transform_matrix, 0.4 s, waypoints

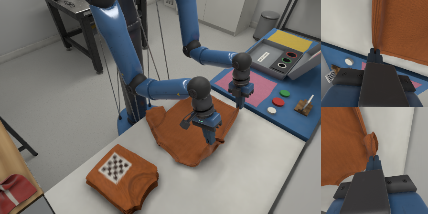R 580 -171 116, 41 0 -91, 91 0 41, 3. L 557 120 61, 29 0 -96, -96 1 -29, 4. Base. Camera 720 -577 738, -47 47 -75, 71 70 0
right matrix: -0.002 0.913 0.408 0.580 1.000 0.002 0.000 -0.171 0.000 0.408 -0.913 0.116; gripper: 0.003
left matrix: -0.006 -0.957 0.289 0.557 -1.000 0.007 0.000 0.120 -0.002 -0.289 -0.957 0.061; gripper: 0.004
base: 0.000 0.000 0.000

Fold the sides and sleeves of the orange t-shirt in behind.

right matrix: -0.001 0.854 0.521 0.536 1.000 0.001 -0.001 -0.171 -0.001 0.521 -0.854 0.116; gripper: 0.005
left matrix: -0.007 -0.917 0.398 0.540 -1.000 0.006 -0.002 0.120 0.000 -0.398 -0.917 0.060; gripper: 0.006
